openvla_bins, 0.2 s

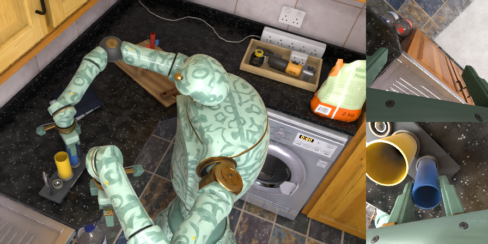R -424 100 1388, -9 66 74, -55 -66 52, 35. L -210 235 1055, -9 66 75, 15 75 -65, 110. Base. Camera 1256, 9 -66 -75

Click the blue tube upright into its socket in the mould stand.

128 132 133 128 128 128 0 128 128 128 128 128 128 255 128 128 128
